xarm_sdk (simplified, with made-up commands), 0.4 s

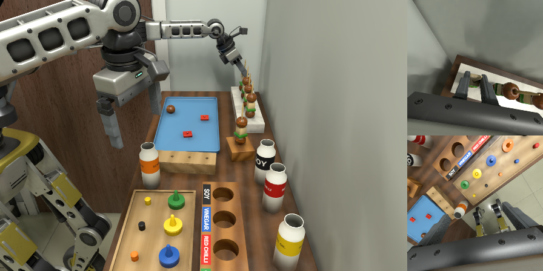R 497 -100 261, 1 9 -100, -24 -97 -9, 110. L 610 612 118, 54 20 -81, 35 -94 0, 22. Base. Camera 743 -558 551, -21 82 -53, 97 25 0
right.set_servo_cartesian([496.7, -100.1, 260.9, -174.7, 0.6, -14.0])
right.set_gripper_position(850)
left.set_servo_cartesian([609.7, 612.1, 117.9, 179.8, -35.4, 20.5])
left.set_gripper_position(172)
base.move(0.0, 0.0, 0.0)

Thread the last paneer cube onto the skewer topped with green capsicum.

right.set_servo_cartesian([497.1, -99.7, 260.8, -174.8, 0.6, -14.0])
left.set_servo_cartesian([608.9, 612.1, 100.0, 179.9, -35.0, 20.4])
left.set_gripper_position(144)
